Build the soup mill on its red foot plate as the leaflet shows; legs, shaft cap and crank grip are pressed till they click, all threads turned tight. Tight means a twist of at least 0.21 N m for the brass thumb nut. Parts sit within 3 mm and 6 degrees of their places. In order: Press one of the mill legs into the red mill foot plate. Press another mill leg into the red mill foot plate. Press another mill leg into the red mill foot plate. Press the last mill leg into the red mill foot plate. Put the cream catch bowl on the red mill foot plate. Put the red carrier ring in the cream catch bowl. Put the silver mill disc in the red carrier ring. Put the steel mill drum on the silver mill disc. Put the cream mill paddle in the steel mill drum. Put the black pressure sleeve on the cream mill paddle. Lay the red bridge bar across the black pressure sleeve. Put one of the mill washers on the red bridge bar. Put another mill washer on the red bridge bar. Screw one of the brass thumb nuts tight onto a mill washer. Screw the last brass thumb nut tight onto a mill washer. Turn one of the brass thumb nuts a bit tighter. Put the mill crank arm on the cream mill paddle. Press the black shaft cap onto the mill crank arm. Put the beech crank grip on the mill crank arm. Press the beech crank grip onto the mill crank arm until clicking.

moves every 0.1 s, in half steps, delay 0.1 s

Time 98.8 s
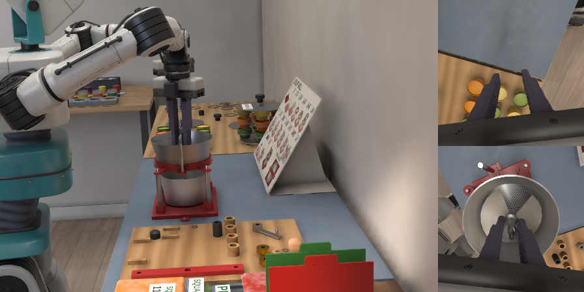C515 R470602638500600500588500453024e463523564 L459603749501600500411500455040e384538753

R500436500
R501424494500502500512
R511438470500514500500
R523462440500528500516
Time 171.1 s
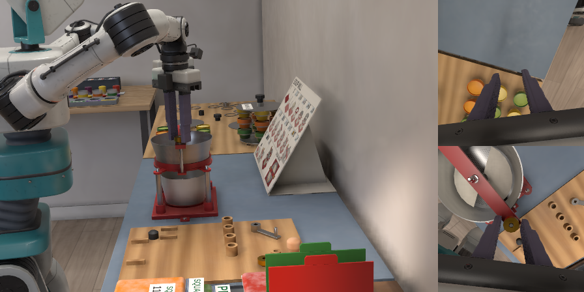C515 R471593614500600500584500446036e458522540 L459602749501600500411501455040e384537753

R500502500500390500500e510520498
R500500500500390500500
R500500500500388500500
R500500500500388500500e507520499
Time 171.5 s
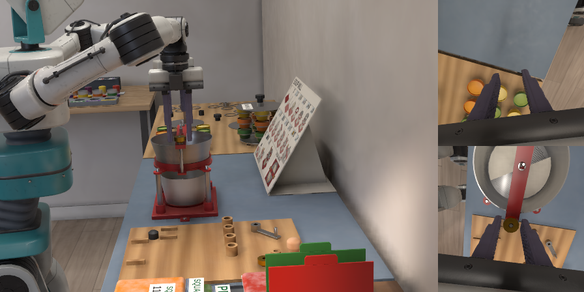C515 R471593614500600500596500528036e461527540 L459603749501600500411501455040e384537753

R500500500500388500500
R500500500500388500500
R500500500500388500500e508518502
R500500500500388500500
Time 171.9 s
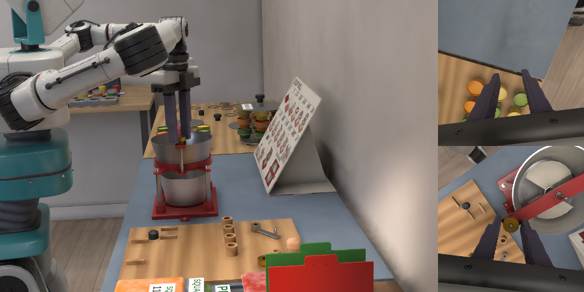C515 R471593614500600500551500586036e462530539 L459603749501600500411500455040e384538753

R500500500500388500500
R500500500498388499500e505514503
R500500500498388499500
R500500500500406500464
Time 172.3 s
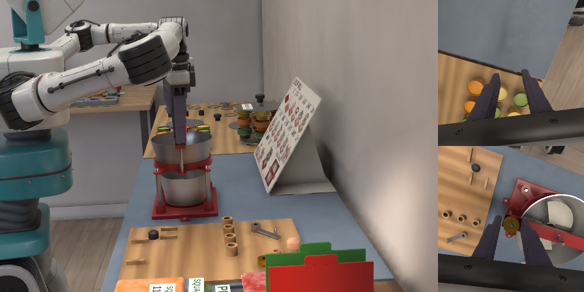C515 R471593614501600500458500591036e464535540 L459603749501600500411500455040e384538753

R500502500500450500500
hold
hold
hold
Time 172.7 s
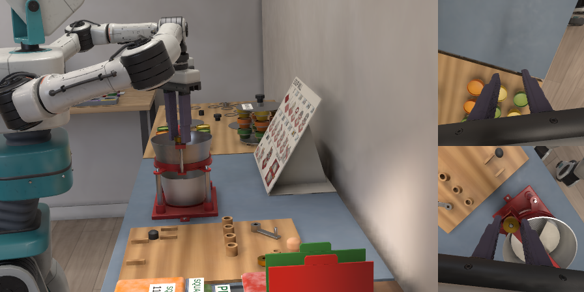C515 R471593614501600500431500572031e464536540 L459603749501600500411500455040e384538753

hold
R500500500500518500500
R500500500500562500500e496484500
R500500500500598500500
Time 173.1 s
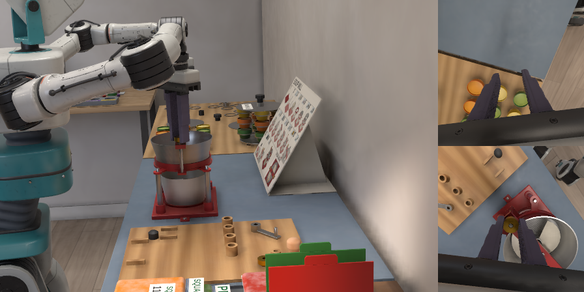C515 R471593614501600500435500576026e464536540 L459603749501600500411500455040e384538753

R500500500500610500500
R500500500500610500500e494482499
R500500500500612500500
R500500500500612500500
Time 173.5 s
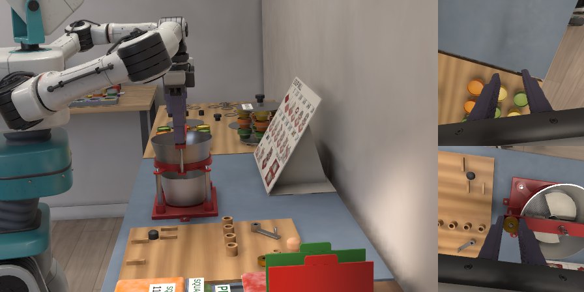C515 R471593614500600500508500600026e463532540 L459603749501600500411500455040e384537753

R500500500500612500500e491478500
R500500500500612500500
R500500500500612500500
R500500500500612500500e489478499
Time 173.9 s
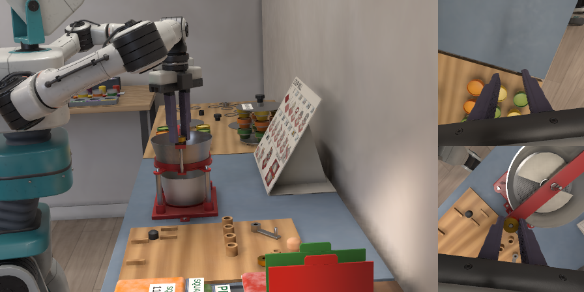C515 R471593614500600500581500559026e461528540 L459603749501600500411500455040e384538753

R500500500500612500500
R500500500500612500500
R500500500500612500500e488476501
R500500500500612500500
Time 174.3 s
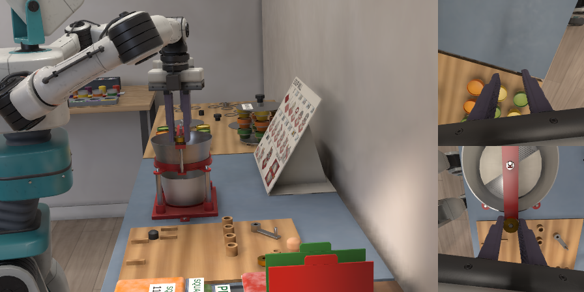C515 R471593614500600500594500467026e458522540 L459603749501600500411500455040e384538753

R500500500500612500500
R500500500500612500500e487474505
R500500500500612500500
R500500500500612500500
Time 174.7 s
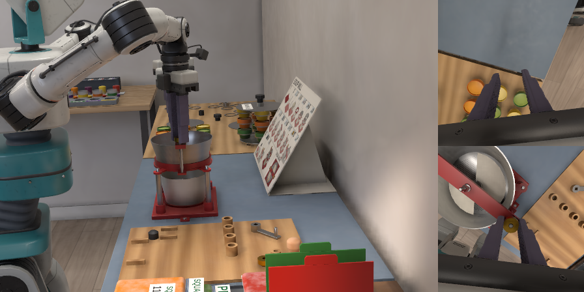C515 R471593614500600500546500411026e456518541 L459602749501600500411500455040e384538753

R500500500498612499500
R500500500498612499500e481468511
R500500500500612500500
R500500500500594500500
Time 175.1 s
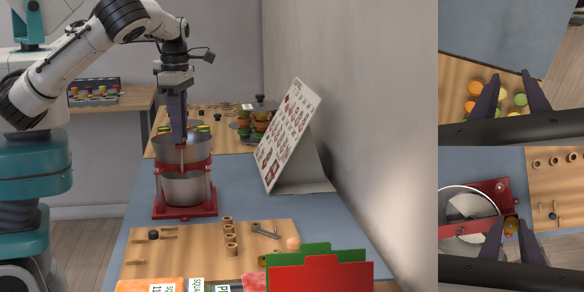C515 R471594614500600500463500407026e453512543 L459603748501600500411500455040e384538753

R500500500498550499500
hold
hold
R500500500500500500514
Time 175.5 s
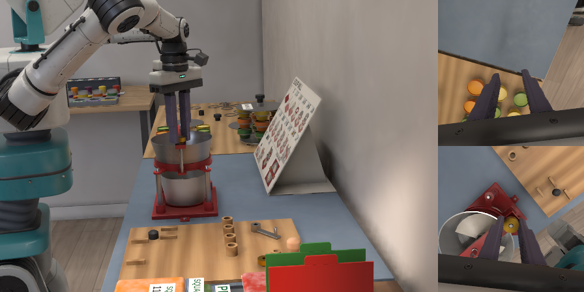C515 R471594614500600500427500431026e451509544 L459603749501600500411500455040e384538753

hold
hold
hold
hold
hold
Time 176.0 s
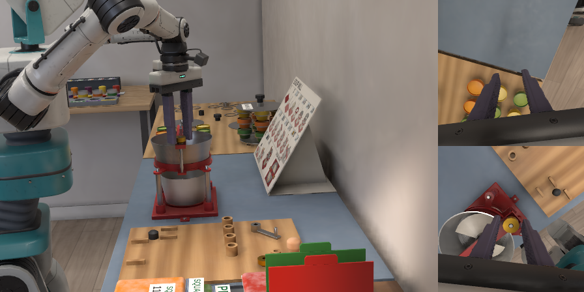C515 R471594614500600500427500431040e451509544 L459603749501600500411500455040e384538753

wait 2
R500480500
R503464495500496500504
R518472469500476500500
R536494442500456500500e497522452
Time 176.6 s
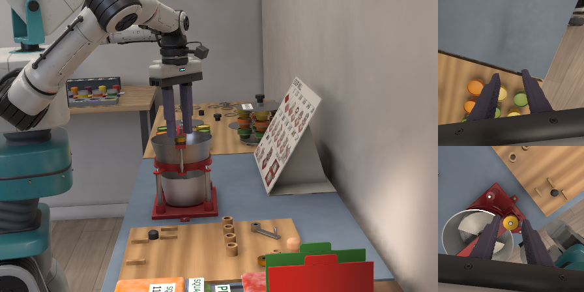C515 R473588611500600500433500426044e450509541 L459603749501600500411501455040e384538753

R548524421500442500500e502538438
R553548412500434500500
R553558410500432500500
R553560410498432499500
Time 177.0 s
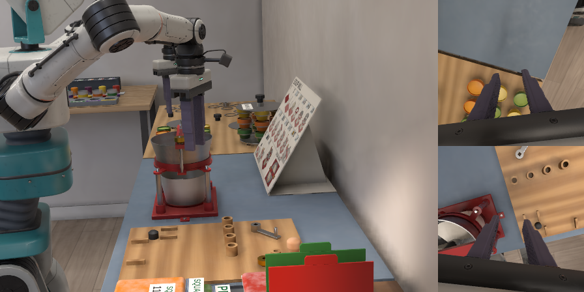C515 R483595596500600501468501405044e450517530 L459602749501600500411501455040e384537753

R553560412498432499500
R553558412498432499500
R553558412499432497500
R553558412501432498500
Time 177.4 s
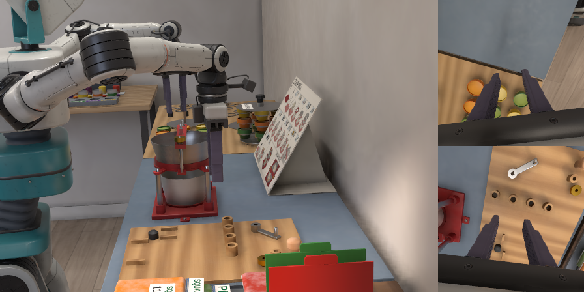C515 R495608576500600500520500402044e449530518 L459603749501600500411500455040e384537753

R553558410500432500500
R555558411498430499500
R554558413499430497500
R551556416499434497500
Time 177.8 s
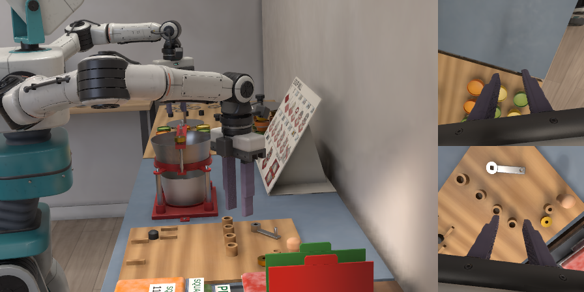C515 R507622556499600500566501425044e448540512 L459603749501600500411501455040e384537753

R546550425498440499500
R541542435500450500500
R529532454501464498500
R519522471499476497500
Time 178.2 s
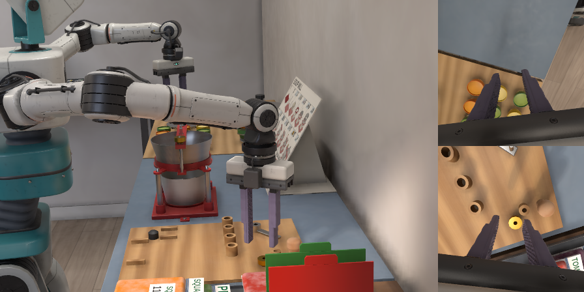C515 R517633539499600501592501460044e450547511 L459603749501600500411501455040e384537753

R509512487498486499500
hold
hold
R500498500
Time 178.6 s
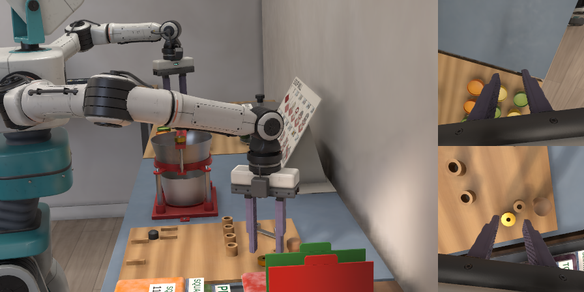C515 R518635538500600500594500466044e450548512 L459603749501600500411500455040e384537753

hold
hold
R496512503
R493524505
R494530504
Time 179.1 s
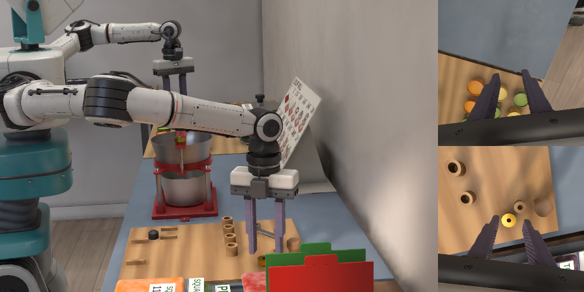C515 R517637538500600500594500466044e450549512 L459603749501600500411500455040e384537753

R497526501
R500516500
hold
hold
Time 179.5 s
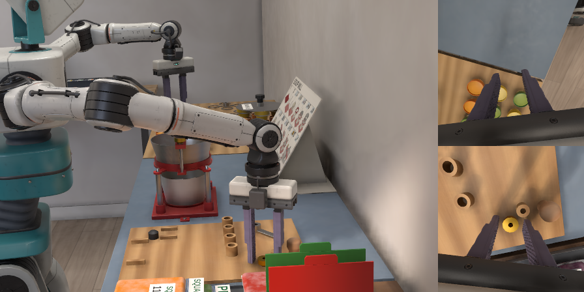C515 R517641538500600500594500466044e450550512 L459603749501600500411500455040e384537753

R500498500501500498460
R500498500500500500460
R500500500500502500460
R500500500500500500468
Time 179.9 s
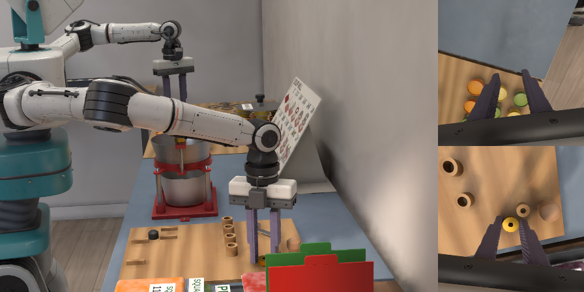C515 R517640538500600500594500466027e450550512 L459603749501600500411501455040e384537753

R500502500500500500500
hold
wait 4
R500482500
R498460504500498500500
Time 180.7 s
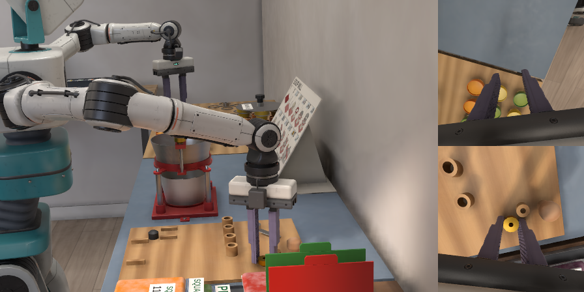C515 R517640538500600500594500465027e450550512 L459603749501600500411501455040e384537753

R493444523500488500500
R482440549500476500500
R473442576500462500500e503472508
R466448595499452502500e509468518
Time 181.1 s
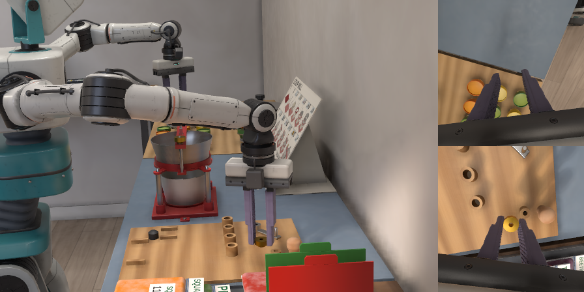C515 R515630543501600500597499474027e449547511 L459603749501600500411500455040e384537753

R464450605499448502500e516470526
R463452607502448501500e519474529
R464452605502448501500e521474535
R462452604501448503500e523472543
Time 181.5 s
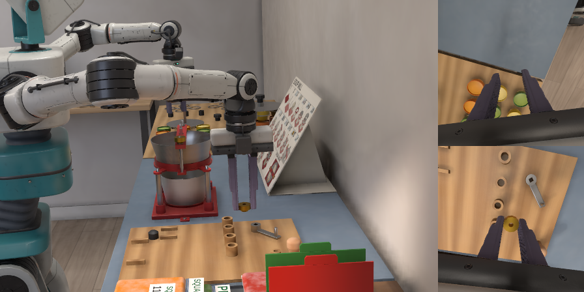C515 R507618566501600500599499513027e452540516 L459602749501600500411500455040e384537753

R464450605502448501500e526470551
R464450605500450500500
R462452604500450500500
R464452605502448501500
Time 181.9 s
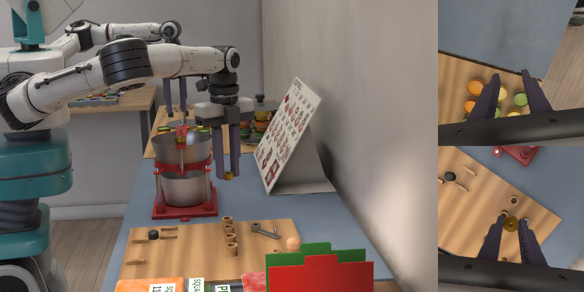C515 R499607589501600499586500550027e457533527 L459602749501600500411500455040e384538753

R464450605502448501500
R464452605500448500500e519472579
R463454607500448500500e514472585
R462456608502448501500e510478588
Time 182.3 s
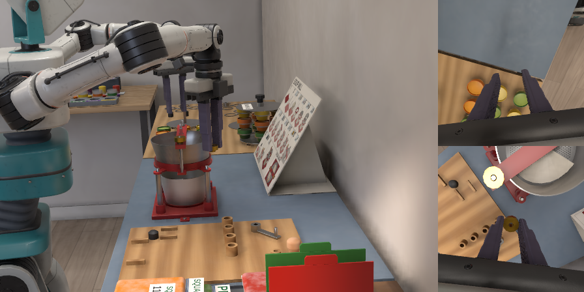C515 R489595615501600499555500583027e462526548 L459602748501600500411501455040e384537753

R463460607502446501500e507484590
R464464609500446500500e502488595
R461472610500446500500e497494601
R462480608502446501500e490498600
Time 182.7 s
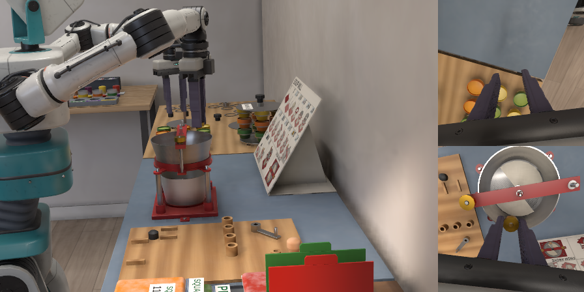C515 R482587636500600499522501598027e463523564 L459602748501600500411501455040e384538753

R466490599503452499500
R471498586503458499500
R478502563501468498500
R487502540500480500500
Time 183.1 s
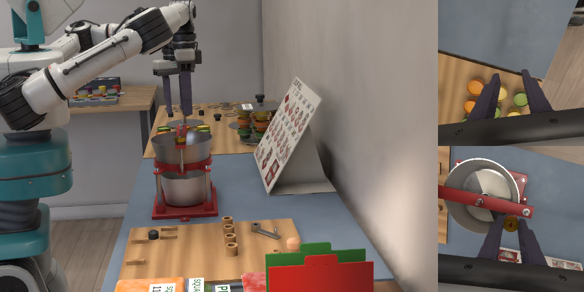C515 R473585658500600500484500599027e460524585 L459603749501600500411501455040e384538753

R495500520502490501500
hold
hold
hold
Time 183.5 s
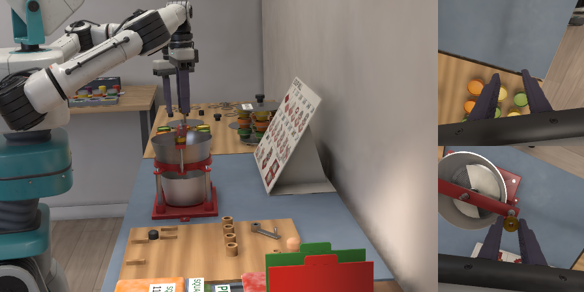C515 R472585664500600500474500597027e459525590 L459603749501600500411501455040e384538753

R498500499
R496504500
R494506499
R495508497
